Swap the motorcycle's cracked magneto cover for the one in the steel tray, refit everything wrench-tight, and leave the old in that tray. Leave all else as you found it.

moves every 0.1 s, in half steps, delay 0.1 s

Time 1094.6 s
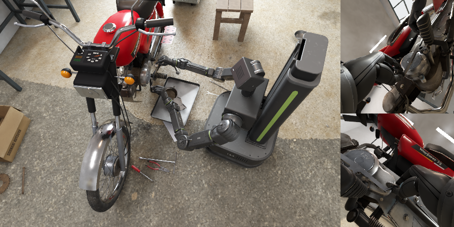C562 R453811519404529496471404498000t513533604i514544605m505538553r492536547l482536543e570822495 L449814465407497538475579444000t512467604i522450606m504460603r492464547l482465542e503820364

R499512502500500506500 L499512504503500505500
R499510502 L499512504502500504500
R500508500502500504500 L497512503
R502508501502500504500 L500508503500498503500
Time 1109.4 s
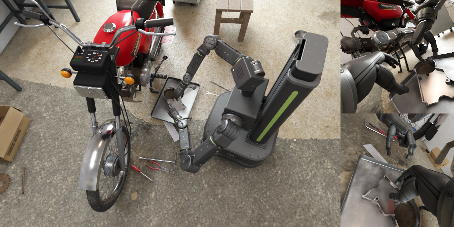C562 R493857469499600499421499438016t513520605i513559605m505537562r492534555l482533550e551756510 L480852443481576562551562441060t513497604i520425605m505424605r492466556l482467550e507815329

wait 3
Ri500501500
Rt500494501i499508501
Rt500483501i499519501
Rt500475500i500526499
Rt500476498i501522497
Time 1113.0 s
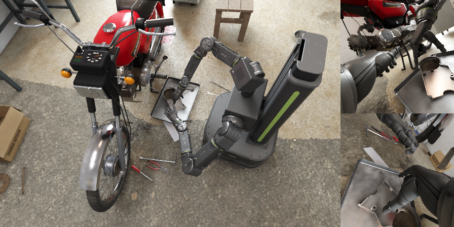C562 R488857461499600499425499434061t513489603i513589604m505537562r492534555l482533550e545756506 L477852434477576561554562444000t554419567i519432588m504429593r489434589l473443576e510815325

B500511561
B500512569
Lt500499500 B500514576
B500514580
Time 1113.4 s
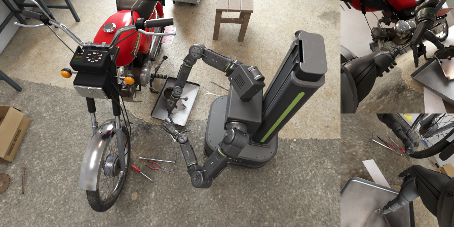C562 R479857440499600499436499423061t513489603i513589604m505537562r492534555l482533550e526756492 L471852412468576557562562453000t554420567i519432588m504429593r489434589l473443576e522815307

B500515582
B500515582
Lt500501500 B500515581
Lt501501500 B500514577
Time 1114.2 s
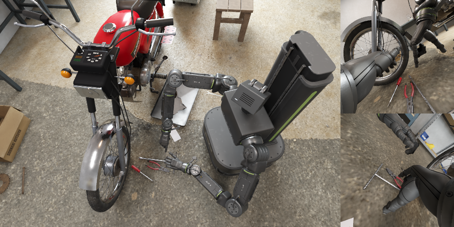C562 R469857375500600499476499403061t513489603i513589604m505537562r492534555l482533550e490756442 L475852346446576538577562484000t554420567i519432588m504429593r489434589l473443576e566815273

B500507535
Lt500499500 B500504523
B500502512
hold
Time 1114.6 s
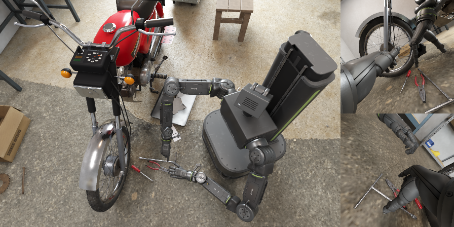C562 R472857358500600499487499401061t513489603i513589604m505537562r492534555l482533550e485756428 L480852330442576531578562493000t554420567i519432588m504429593r489434589l473443576e578815268

hold
hold
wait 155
R502500494498498499500
R509502481494494498500
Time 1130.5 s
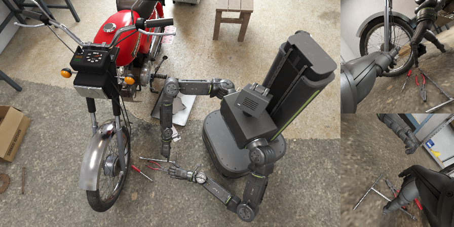C562 R472857358500600499487499401061t513489603i513589604m505537562r492534555l482533550e484756427 L480852330442576531578562493000t554419567i519432588m504429593r489434589l473443576e579815268

R519506460490486494500
R527510441485480492500e495566506
R527516433483478493500e499592510 Le502502501
R514522438484480494500e506612521
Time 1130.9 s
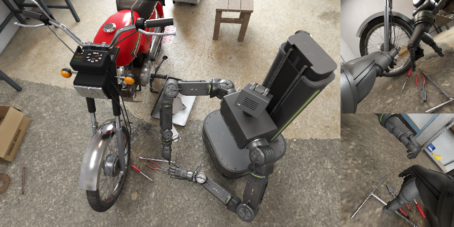C562 R474858352503600494493494400061t513489603i513589604m505537562r492534555l482533550e484762427 L480852330442576531578562493000t554419567i519432588m504429593r489434589l473443576e579815268

R493532457490488499500e513624525
R468544485497498503500e522626530
R446558516506510505500e531620535
R433566543513520506500e535606533
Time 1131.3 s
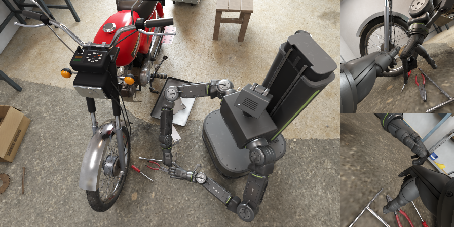C562 R475863343506599488502488401061t513489603i513589604m505537562r492534555l482533550e485780430 L480852330443576531578562493000t554419567i519432588m504429593r489434589l473443576e579816268

R433566558517524507500e536588532
R443558562517524507500e530566526
R459540549513518506500e521542518
R478522528e511522509
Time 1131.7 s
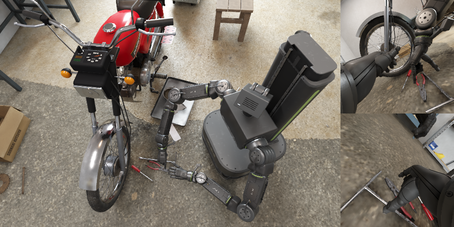C562 R465873350502600495493495400061t513489603i513589604m505537562r492534555l482533550e491796436 L480852330443576531578562493000t554419567i519432588m504429593r489434589l473443576e579816268

R492506512503504503500e505508504
R497500503
hold
hold
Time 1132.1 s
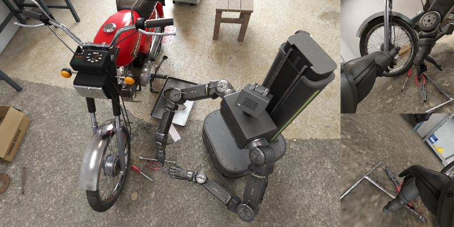C562 R461877355500600500487500401061t513489603i513589604m505537562r492534555l482533550e492799437 L480852330442576531578562493000t554419567i519432588m504429593r489434589l473443576e579816268

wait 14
Rt500509500i499495501
Rt500513497i499490499
Rt500516490i500488494
Rt500513488i500490490
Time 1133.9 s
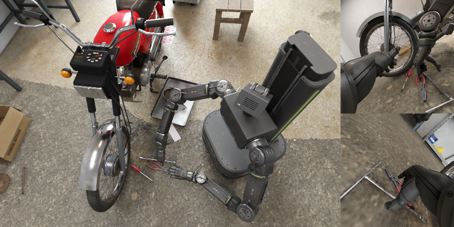C562 R461877355500600500487500401046t513500602i512580605m505537562r492534555l482533550e492799437 L480852330442576531578562493000t554419567i519432588m504429593r489434589l473443576e579816268

Rt501511490i501491487
Rt501511495i501490492
Rt501509498i501490496
Rt501510499i501490499
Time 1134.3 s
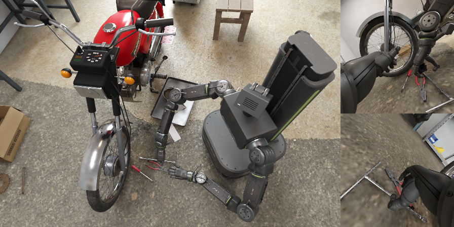C562 R461877355500600500487500401025t514515591i513567592m505537562r492534555l482533550e492799437 L480852330442576531578562493000t554419567i519432588m504429593r489434589l473443576e579816268

Rt500505500i500497499
Rt500508497i501490496m500500499r500500499l500500499
Rt499496500i500496500m500500501r500500501l501500500
Rt500498500l500500501
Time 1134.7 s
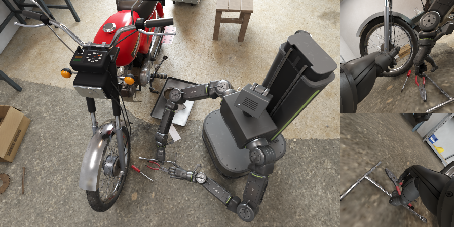C562 R461877355500600500487500401011t514524589i514557590m505537562r492534555l482533550e492799437 L480852330442576531578562493000t554419567i519432588m504429593r489434589l473443576e579816268

Rt501499501i500500502m500500501r500500501l500500501
hold
Rt500507498i501492497m500500499r500500499l500500499
Rt501516493i503483491m500500497r500500497l500500498
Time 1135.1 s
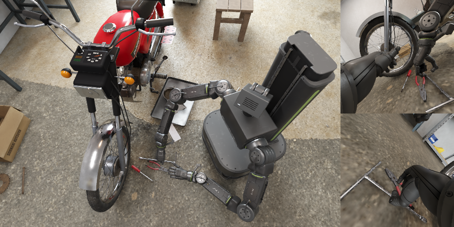C562 R461877355500600500487500401012t515522590i515556591m505537563r492534556l482533551e492799437 L480852330442576531578562493000t554419567i519432588m504429593r489434589l473443576e579816268

R500502500t500500501i500501501m499500500r499500500l500500499
R501512498m500500501r500500501
R501522498l500500501
R501534498
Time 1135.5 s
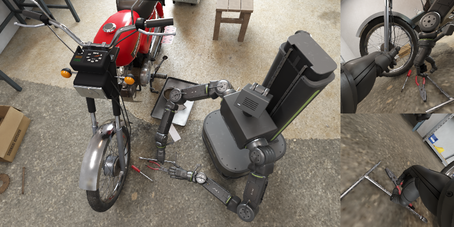C562 R461878355500600500487500401007t515525590i515553591m505537562r492533555l482533549e492799437 L480852330442576531578562493000t554419567i519432588m504429593r489434589l473443576e579816268

R500540500502500501500
R501542498
R500540500
R501532498
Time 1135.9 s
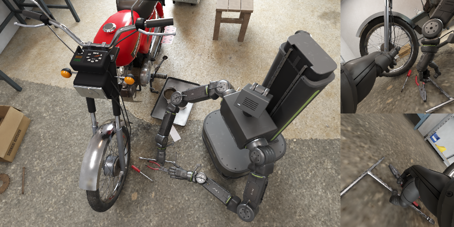C562 R461884355500600500487500401010t514523591i515555592m505537562r492534556l482533550e494803434 L480852330442576531578562493000t554419567i519432588m504429593r489434589l473443576e579816268

R502524501
hold
R500504500
hold
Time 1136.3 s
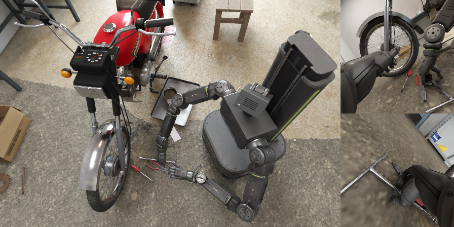C562 R461889355500600500487500401011t514523591i515555592m505537562r492534556l482533550e496806432 L480852330442576531578562493000t554419567i519432588m504429593r489434589l473443576e579816268

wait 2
R500500500
R500502500
R500504500
R500508500
R500508500
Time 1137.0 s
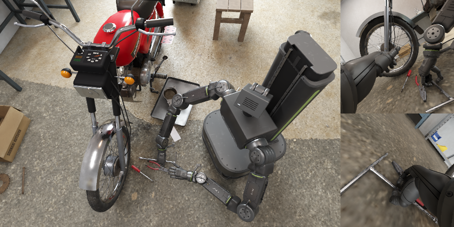C562 R461889355500600500487500401011t514523591i515555592m505537562r492534556l482533550e496807432 L480852330442576531578562493000t554419567i519432588m504429593r489434589l473443576e579816268

R500510500
R500508500
R500508500
R500498500
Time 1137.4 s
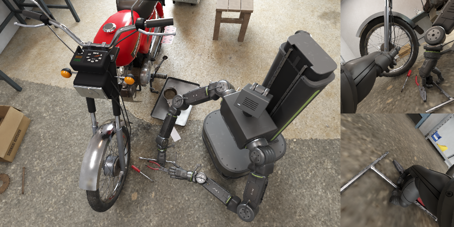C562 R461891355500600500487500401010t514523591i515555591m505537562r492534556l482533550e497808431 L480852330442576531578562493000t554419567i519432588m504429593r489434589l473443576e579816268

Ri499501501
hold
Ri499502500
hold
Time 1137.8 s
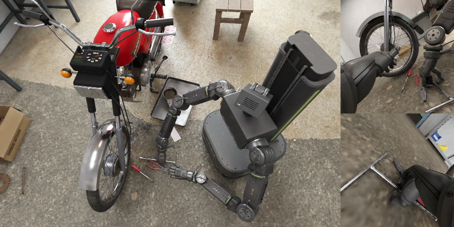C562 R461891355500600500487500401011t515523591i514556591m505537562r492534556l482533550e496808431 L480852330442576531578562493000t554419567i519432588m504429593r489434589l473443576e579816268

hold
Rt500503500i500498501
Rt500505500i500495501
Ri501495500
R502500501i501494500
Ri501494500
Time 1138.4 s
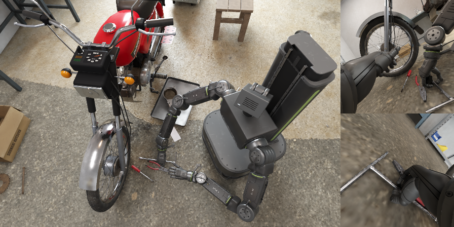C562 R461890355500600500487500401006t515527591i515553592m505537562r492534556l482533550e496808431 L480852330442576531578562493000t554419567i519432588m504429593r489434589l473443576e579816268

Rt500496500
Ri501495500
Ri501495500
Rt500500499i500496499
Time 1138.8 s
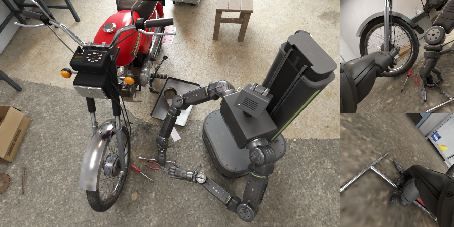C562 R461890355500600500487500401005t515525591i516547592m505537562r492534556l482533550e496808431 L480852330442576531578562493000t554419567i519432588m504429593r489434589l473443576e579816268

Rt501508496i501493495m500500499r500500499l500500499
Rt502519490i503486488m500500497r500500498l501500498
Rt503526484i505480481r500500497
Rt504526483i506479480m500500497l501500498
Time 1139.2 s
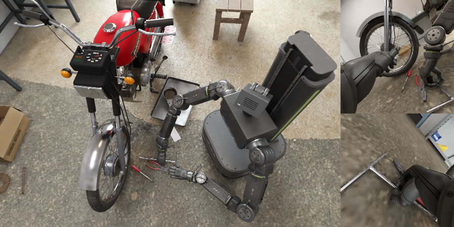C562 R461891355500600501487500401000t515527589i516543590m505537561r492534555l482533549e496808431 L480852330442576531578562493000t554419567i519432588m504429593r489434589l473443576e579816268

R500498500t504526482i506477478m500500497r500500498l500500498
R500500500t504526482i506476477r500500498l500500498
Rm500500497r500500498l500500498
R500502500r500500498
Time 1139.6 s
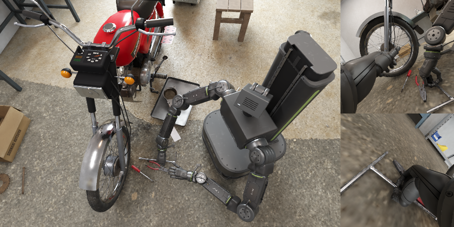C562 R461891355500600500487500401000t515530589i516544591m506537558r492533552l482533547e497808431 L480852330442576531578562493000t554419567i519432588m504429593r489434589l473443576e579816268

Ri506475475m500500498r500500498l500501498
Rm500500498r500500498
hold
R503502500
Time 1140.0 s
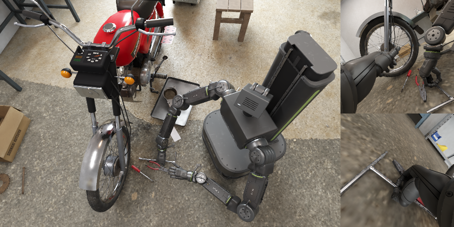C562 R461891355500600500486500401000t515530589i516544591m506537555r492533550l482534545e497808431 L480852330442576531578562493000t554419567i519432588m504429593r489434589l473443576e579816268

Rm500501498r500501499l500501499
hold
hold
R502496501500500497500 L499504510
R502492501500500494500r499501499 L496508520
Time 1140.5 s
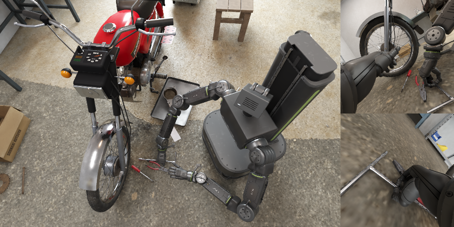C562 R461891355500600500487500401000t515530589i516544591m506538552r492534548l482535543e497808431 L480852330442576531578562493000t554419567i519432588m504429593r489434589l473443576e579816268

R500484500498500490500 L493512529500502500500
R497476500498500487500 L492512530
R494466500497500482500 L492512530503502500500
R492456501495500475500 L492512530
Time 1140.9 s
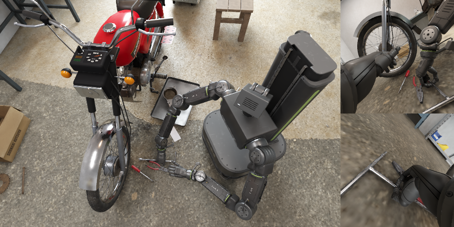C562 R461889355505600500486500401000t514531589i516544591m506538552r491535548l482535543e496808431 L479854334443576531578562492000t554419567i519432588m504429593r489434589l473443576e577818270

R489444501495500469500 L492512530503502500500
R489440501495500466500 L493512529
R489446501495500469500 L495512530
R492456501495500475500 L493512529
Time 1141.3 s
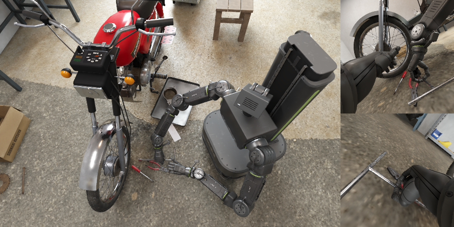C562 R460881355521598497486500401000t514531589i516545592m506538552r491535548l482535543e495806430 L478857339443575533578562493000t554419567i519432588m504429593r489434589l473443576e575821274

R494472500498500485500 L496508520
L498502511500502500500
hold
hold
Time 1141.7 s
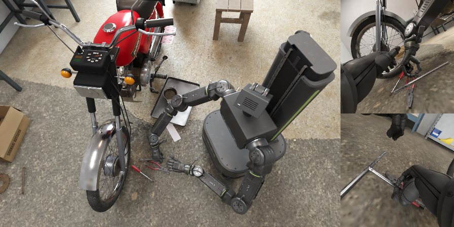C562 R459875355532595496486500401000t514531589i516545592m506538552r491535548l482535543e494805428 L477858343443575533578562492000t554419567i519432588m504429593r489434589l473443576e574823277

hold
L491520508499496502500e496514520
L480542517499494504500e497534546
L469566529498492506500e498554578
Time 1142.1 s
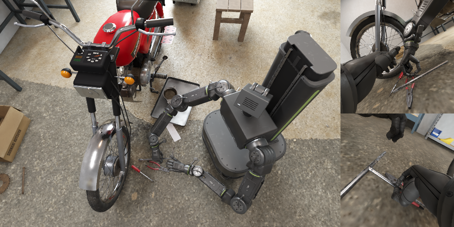C562 R459875355532595496486500401000t514531589i516545592m506538552r491535548l482535543e494805427 L476860343443575533578562492000t554419567i519432588m504429593r489434589l473443576e574823278

L467578532498492509500e504562599
Ri507475474r500501499l500500499 L475578529496492507500e506554596
L486568522
L495552514
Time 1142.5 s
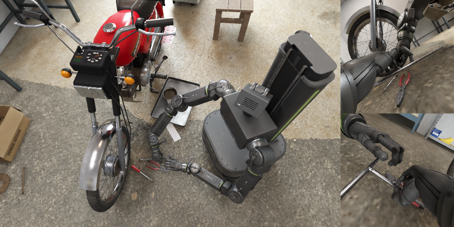C562 R459875355532595496486500401000t514531589i516545592m506538552r491535547l482535543e494805427 L471872348439573530575565495000t554419567i519432588m504429593r489434589l473443576e574832292

L501536508
L502520504
hold
hold
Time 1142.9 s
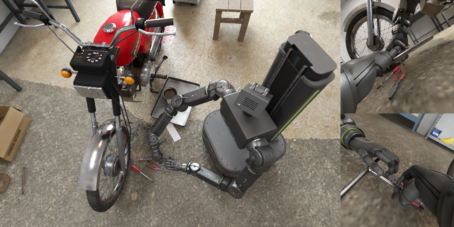C562 R459875355532595496486500401000t514531589i516545592m506538552r491536547l482535542e494805427 L471878349438573529575566495000t554419567i519432588m504429593r489434589l473443576e574835299

Lt502501500
Lt500501500i500507497m500508497r500507497l501505497
Li500511494m500512494r501511494l501509494
Lt499500500i500511494m500512493r501511493l501509494
Li499509493m500510492r501510492l501508494
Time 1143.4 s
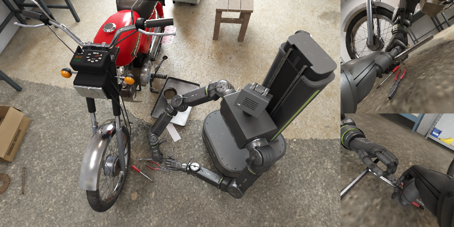C562 R459876355532595496486500401000t514531589i516545592m506538552r491536547l482535542e494805427 L471879349438573529575566495000t554420567i519441584m504438589r489443585l474449572e574836299

Li499508492m500509491r500508492l501506493
Li500507492m500508491r500507491l501505493
Li500506492m500507491r500506491l501504492
Li500505491m500506491r500505491l500504492
